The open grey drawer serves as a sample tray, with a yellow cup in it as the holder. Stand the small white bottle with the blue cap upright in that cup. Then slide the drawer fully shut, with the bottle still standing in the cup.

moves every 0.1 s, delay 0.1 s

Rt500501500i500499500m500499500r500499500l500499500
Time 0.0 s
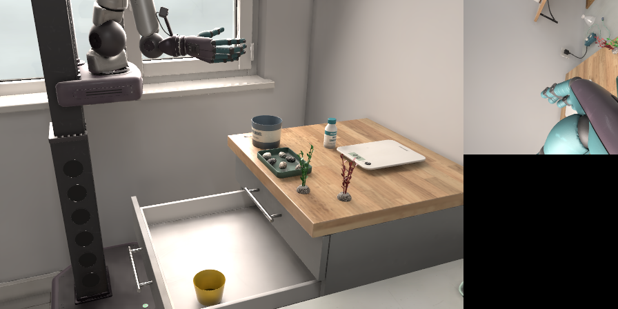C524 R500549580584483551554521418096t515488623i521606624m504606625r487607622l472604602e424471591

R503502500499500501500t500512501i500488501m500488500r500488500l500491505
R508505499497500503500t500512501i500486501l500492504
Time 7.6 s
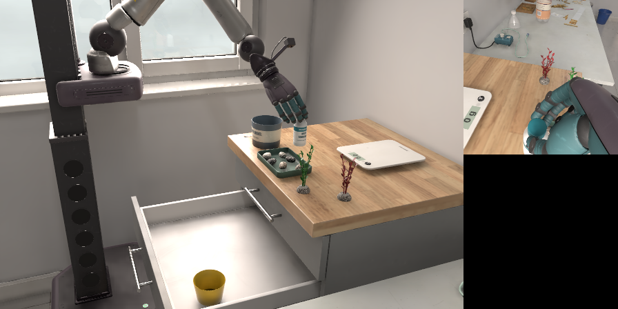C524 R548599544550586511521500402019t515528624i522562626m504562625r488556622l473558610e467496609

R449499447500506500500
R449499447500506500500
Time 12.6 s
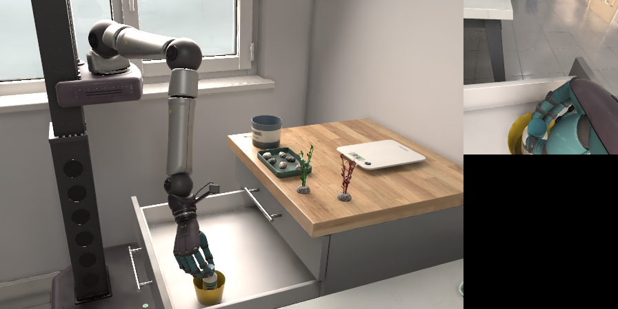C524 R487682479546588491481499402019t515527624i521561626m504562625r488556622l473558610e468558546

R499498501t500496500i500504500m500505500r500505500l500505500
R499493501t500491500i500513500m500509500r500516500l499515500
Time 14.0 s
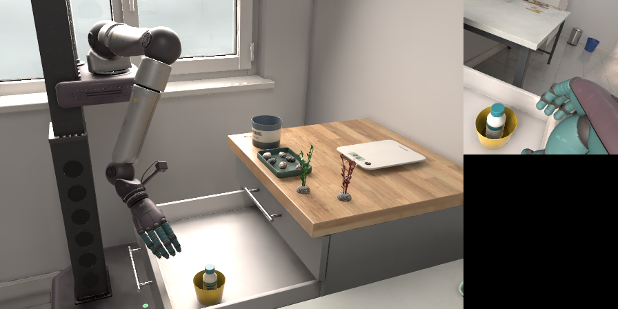C524 R461667485544590495540476412056t515511624i521582625m504582625r488582622l473584609e455550534

R449500524486467502500
R450501524487467502500
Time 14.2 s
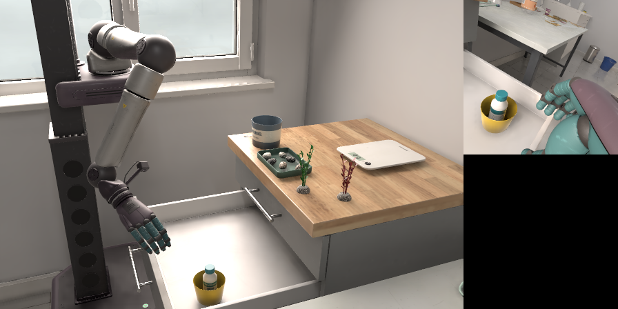C524 R452666488544590496555470422056t515511624i521582625m504582625r488582622l473584609e451555531

R452503522487467502500e479538491
R456508520487467502500
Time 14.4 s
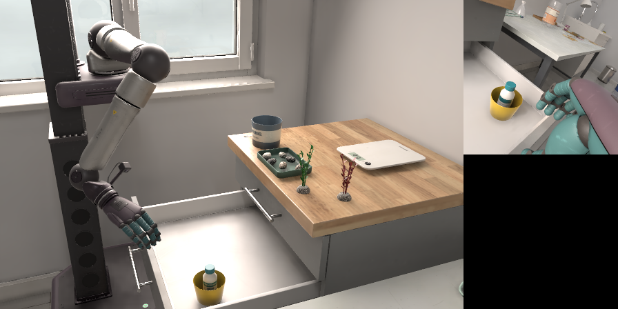C524 R444667492543590497569465437056t515511624i521582625m504582625r488582622l473584609e448560529

R461514518487468502500
R468521515487468502500
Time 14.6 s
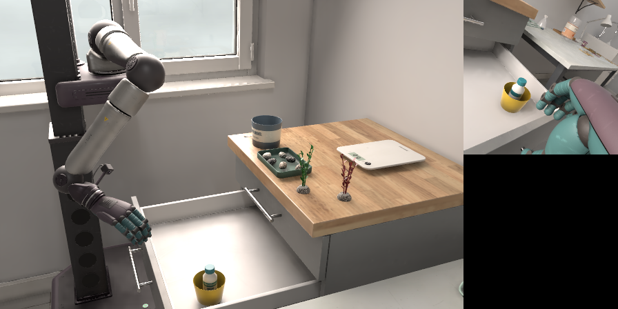C524 R436668496542591498580462453056t515511624i521582625m504582625r488582622l473584609e445567528

R473527512487468502500e474539497
R479533509487468502500e472535497
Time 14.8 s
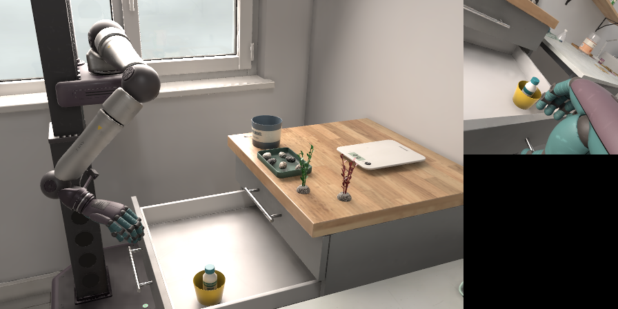C524 R431671498541591499587460472056t515511624i521582625m504582625r488582622l473584609e441574527

R484535506487470502500
R490531504490476501500
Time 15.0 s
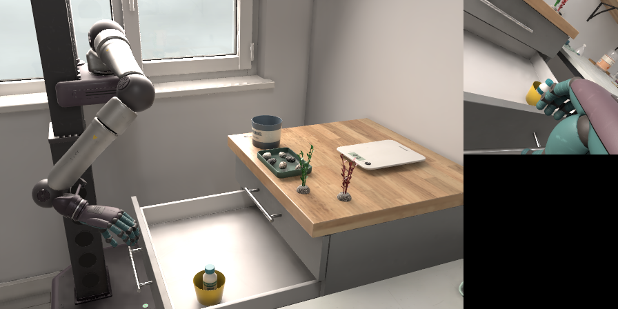C524 R427676500540592500591460491056t515511624i521582625m504582625r488582622l473584609e437579527

R495524502493483501500
R498514501496491501500
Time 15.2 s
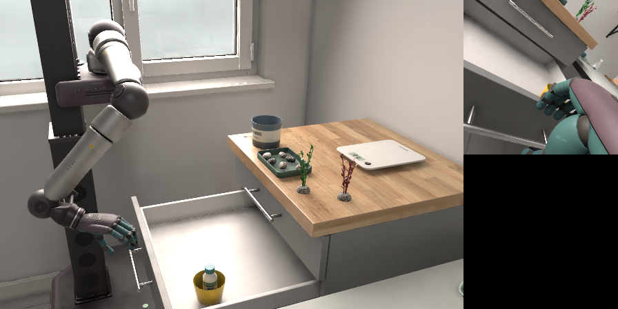C524 R425681501539592500592461508056t515511624i521582625m504582625r488582622l473584609e433585527

hold
hold
